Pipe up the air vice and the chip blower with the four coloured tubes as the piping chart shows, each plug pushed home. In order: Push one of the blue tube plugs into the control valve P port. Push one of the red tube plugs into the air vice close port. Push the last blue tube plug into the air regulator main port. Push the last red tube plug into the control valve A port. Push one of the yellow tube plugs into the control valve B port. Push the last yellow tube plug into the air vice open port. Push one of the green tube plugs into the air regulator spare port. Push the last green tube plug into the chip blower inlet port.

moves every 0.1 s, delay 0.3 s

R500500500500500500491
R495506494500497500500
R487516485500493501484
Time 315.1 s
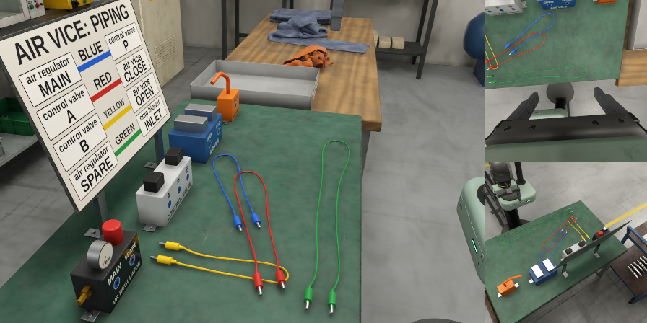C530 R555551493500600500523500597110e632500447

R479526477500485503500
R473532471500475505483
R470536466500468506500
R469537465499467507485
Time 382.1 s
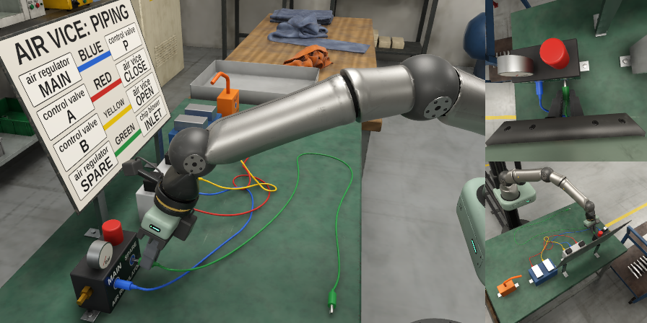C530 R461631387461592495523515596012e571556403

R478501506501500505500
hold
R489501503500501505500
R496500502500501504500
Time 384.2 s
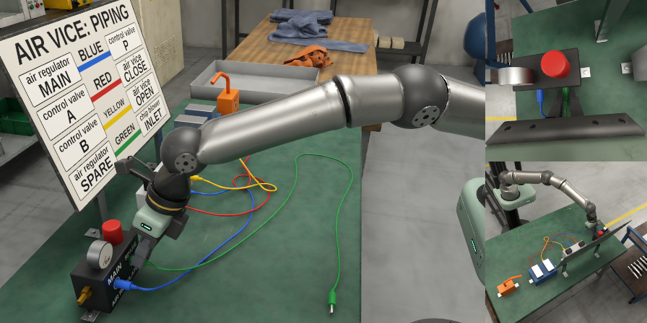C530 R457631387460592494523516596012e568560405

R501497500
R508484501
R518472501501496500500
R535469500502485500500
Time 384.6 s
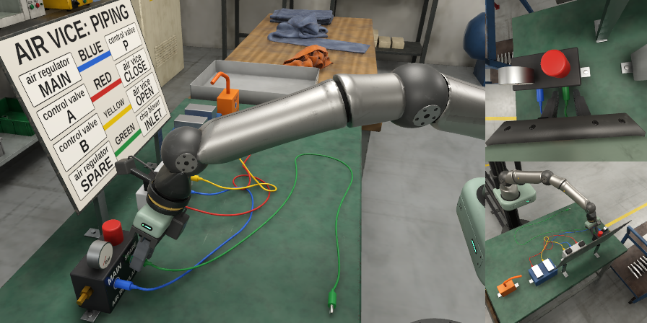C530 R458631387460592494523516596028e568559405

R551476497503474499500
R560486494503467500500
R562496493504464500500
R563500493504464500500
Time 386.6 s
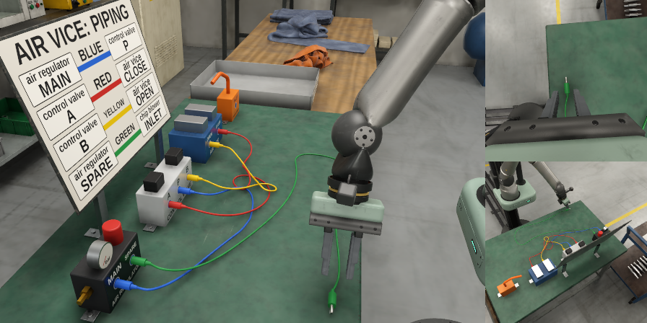C530 R541627376491593464403499522028e604511430

R499511497500500499500
R497521494
R497524495
R499521497
R500515498
R500509499
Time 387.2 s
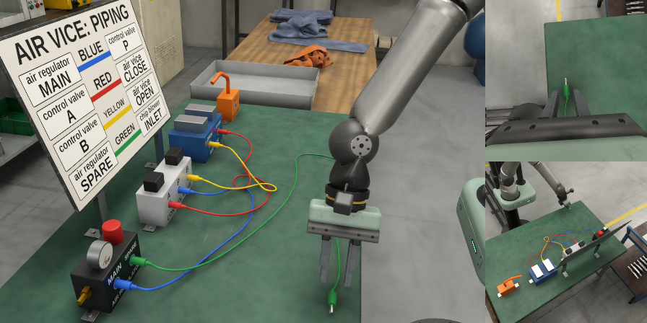C530 R541632375492593464403500522028e600513429

hold
hold
R501500500500499500472
hold
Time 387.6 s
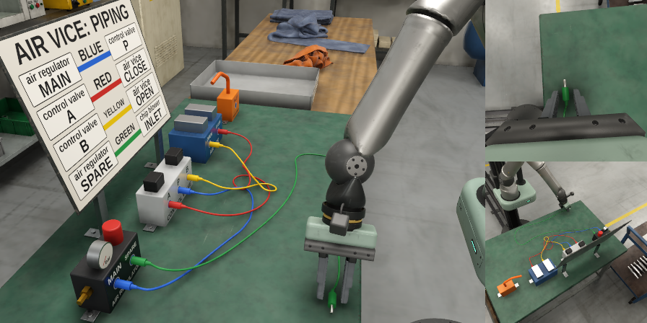C530 R540639374492593464403500522028e595517428

hold
hold
hold
hold
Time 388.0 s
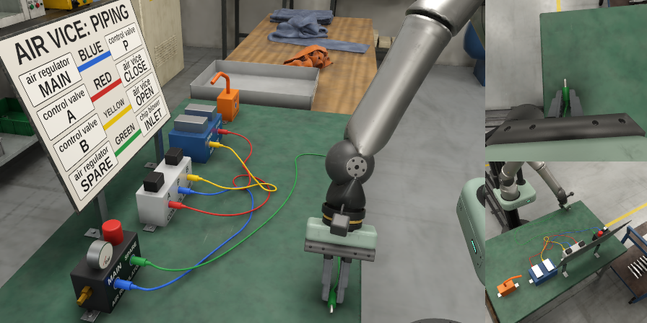C530 R540639374492593464402500522012e595517428

R499484502
R499468506500501500500
R498463521500505500500
R495466539500509500500
R493477552500512500500
R492490559500514501500
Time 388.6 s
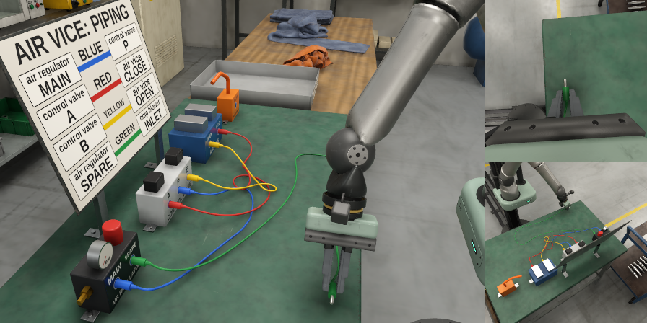C530 R540632375491593464403500522012e600513429

R491498561500515501500
R492500562501515501500e509496512
R492501561501515501500
R492500562501516500500
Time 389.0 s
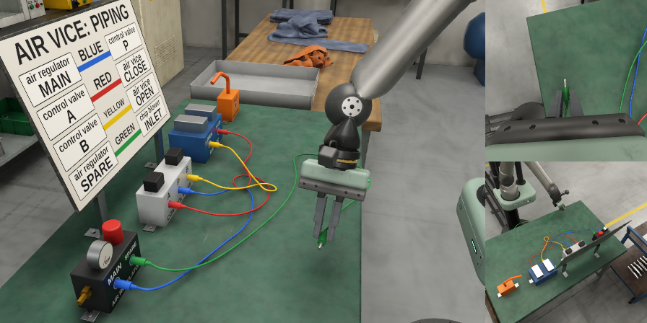C530 R537622397484593466408499539012e611507437

R492500563501516500500
R492500561501515501500
R492501562501515501500
R492501563501516501500
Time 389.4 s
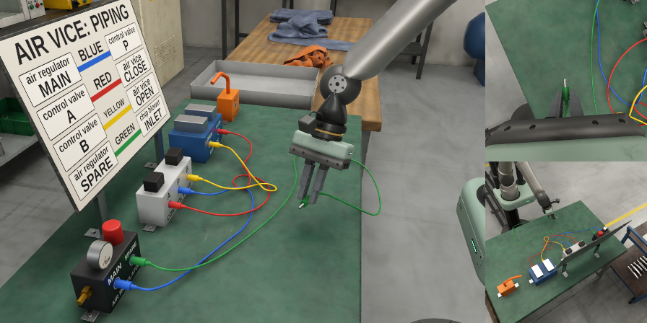C530 R534622425476593471420498560012e614506443

R492500563501516501500
R492499562501515500500
R491500562502515500500
R491501563502516501500
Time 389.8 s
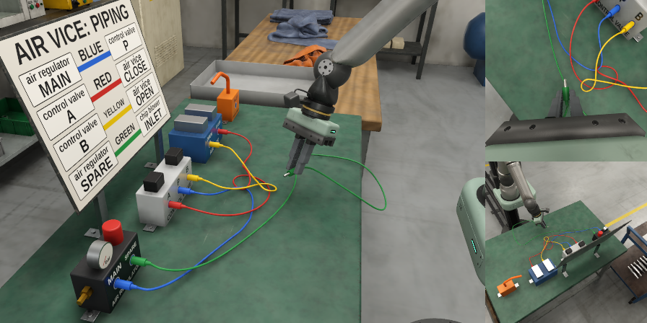C530 R530622456468593480439496579012e613507452

R492500563501516501500
R492500562501516501500
R492500562501515500500e485513514
R492500562502515500500
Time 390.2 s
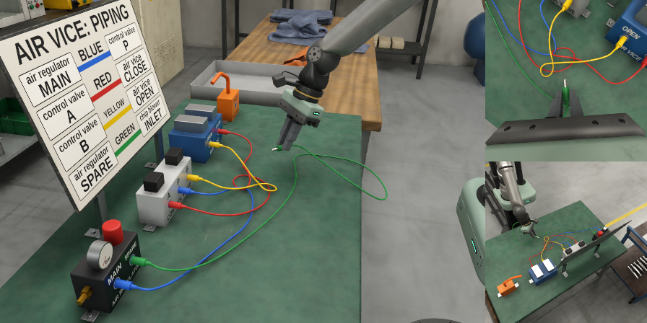C530 R527622481464593488457495590012e610510458

R492500562502516501500
R492500563501516501500
R492500563501515500500
R491500562502515500500
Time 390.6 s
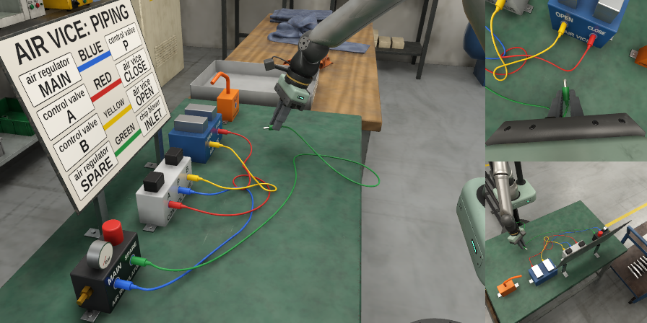C530 R523622509462593499480493598012e604516465

R491501561502516500500
R490504560501515500500
R485513551501512500500
R481520539501509501500
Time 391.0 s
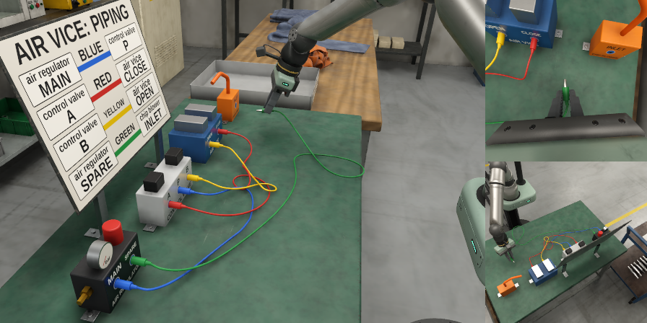C530 R519622537463592509504492600012e597526474

R480520522501505501500
R482514509
R486507503501500500500
R492503501
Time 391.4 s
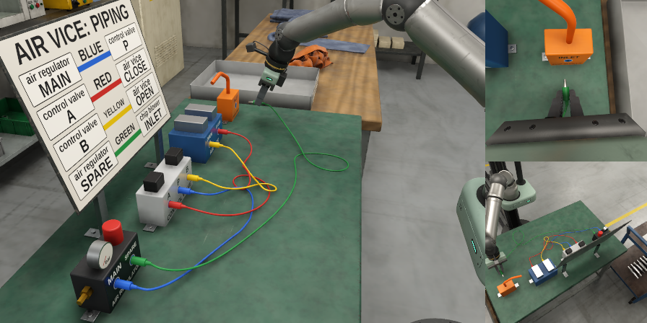C530 R512628561466592517523491597012e586546486

R497500500
hold
R500500500
hold
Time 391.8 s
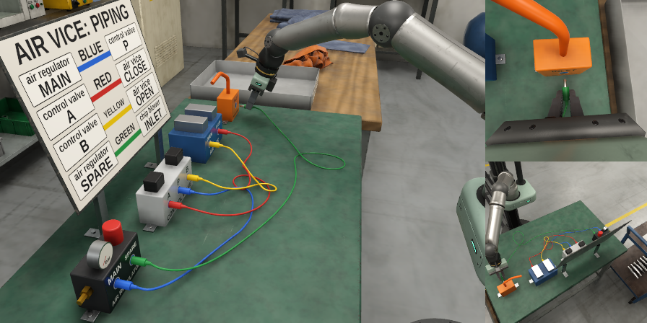C530 R507631563466592518524490597012e584550487

R499500500
R495500500
R492500501
R491500502
R491499502
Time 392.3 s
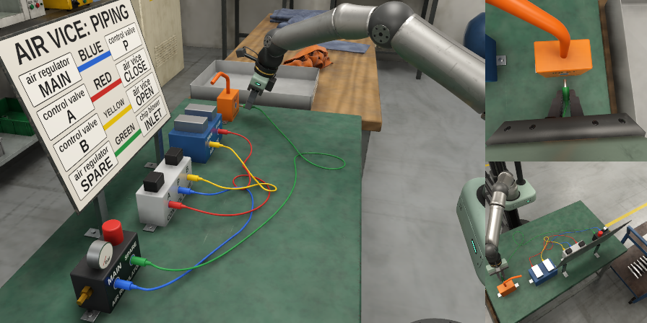C530 R506631563466592518524490597012e584551487

R489500503500500501500
R486501503501500502500
R482501505501500503500
R478501505501500504500
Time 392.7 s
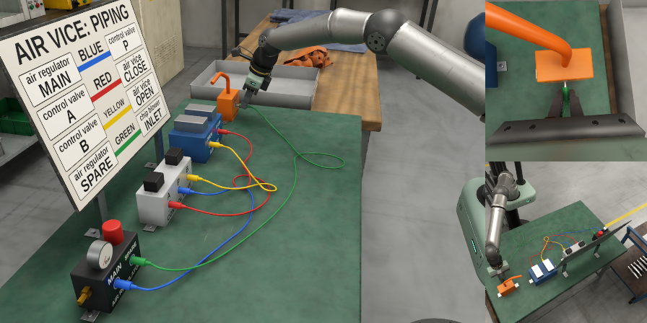C530 R503631563466592518524490597012e582555488

R480501505
R481501505
R488501504503500505500
R495500502503500504500
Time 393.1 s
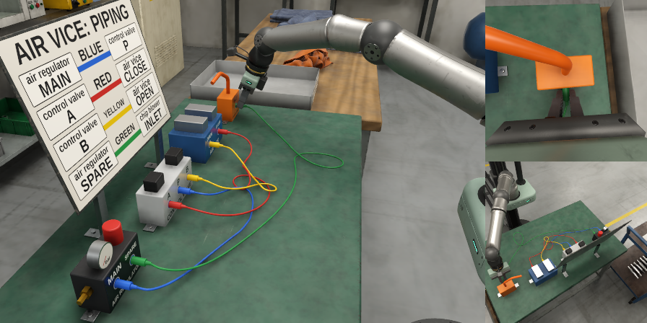C530 R500631564467593516524491597012e581561490

R499500500502500503500
R501500499501500501500
R501500499
hold
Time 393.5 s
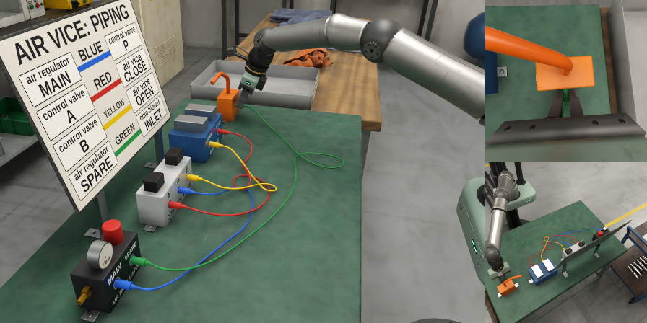C530 R500631564466592518524490597012e581560490

hold
R500500500
hold
hold
hold
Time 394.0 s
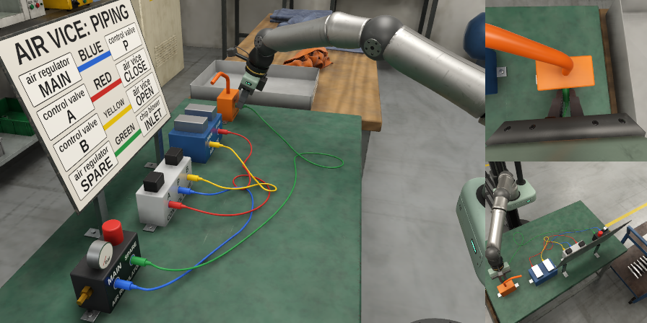C530 R500631564466592519524489596012e581558489

R501500500500500500516
hold
hold
hold
R501495499
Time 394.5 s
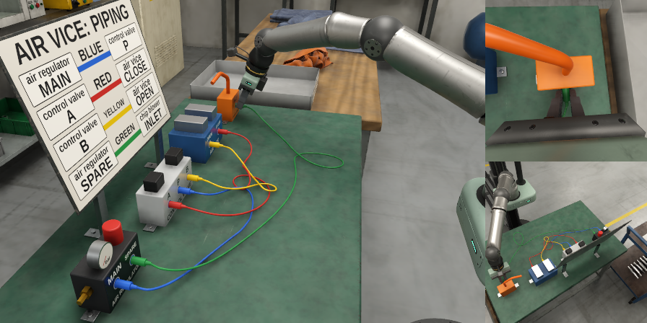C530 R500631564466592518524490597028e581558489

R506482496
R513469494499500500528
R523460492498500500500
R532457492496500501540
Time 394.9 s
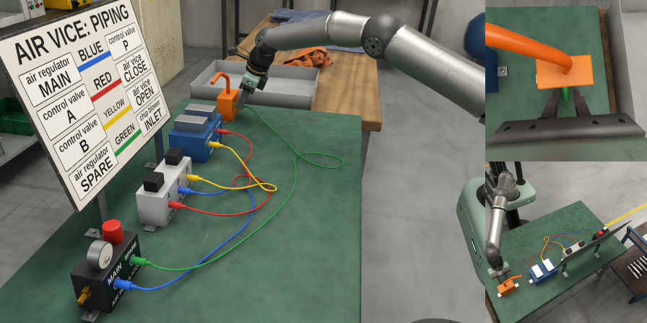C530 R501629564466592518524490597028e581557489

R537456491495500501540
R538462492495500501524
R536468493496500501500
R530475494496500500500
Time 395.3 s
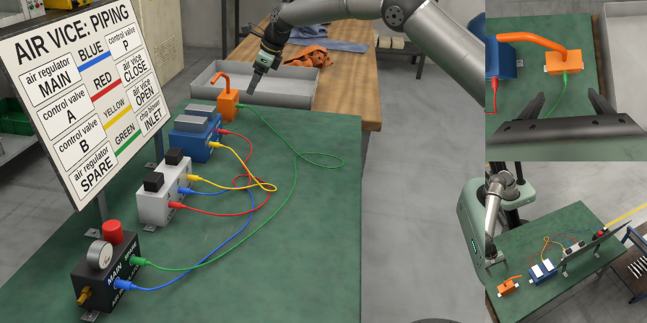C530 R512611560464592515524494597096e589541485

R521482496
R513489498
R507495499499500500500
hold
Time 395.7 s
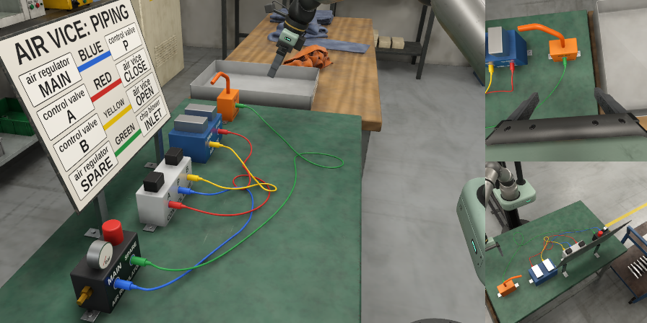C530 R527598557463593510524500597110e601527481

hold
hold
hold
hold
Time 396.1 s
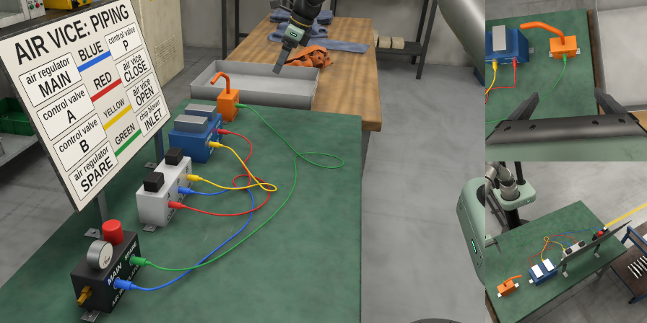C530 R529596557463593509524501597110e603524480

R499500501
hold
hold
hold
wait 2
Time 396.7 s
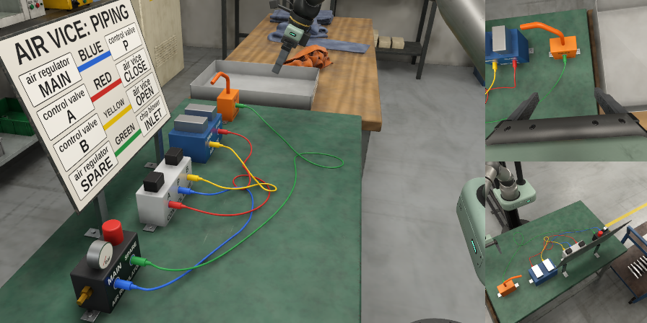C530 R529596557464593509524501597110e603525480

hold
hold
hold
hold
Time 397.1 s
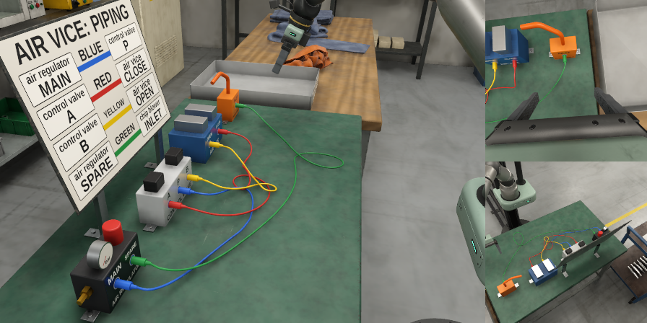C530 R529596557464593509524501597110e603525480

hold
hold
hold
hold
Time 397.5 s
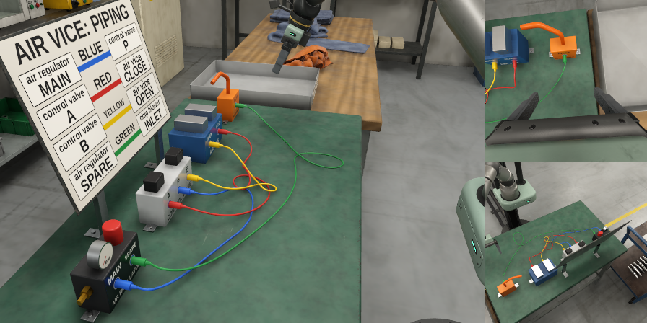C530 R529596557464593509524501597110e603525480

done
